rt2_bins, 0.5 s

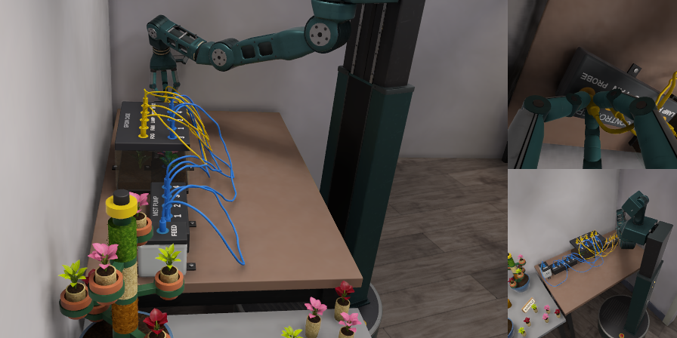R 363 -489 861, -1 28 -96, 33 91 26, 7, tips 0 -12 150, 9 5 150, -12 7 151. Base. Camera 1002 1231 1529, -45 -77 -45, -88 47 8

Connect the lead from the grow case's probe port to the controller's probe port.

0 127 129 116 127 128 128 210 128 128 128 129 128 128 128 128 128 128 128 128
